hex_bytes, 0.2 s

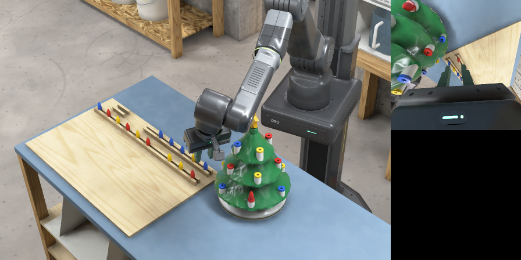R -27 1129 1294, -11 94 32, -94 1 -35, 26. Base. Camera 1298, -3 63 78, 100 4 0

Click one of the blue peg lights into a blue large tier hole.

67F7E49A37A8804749C3D800800800
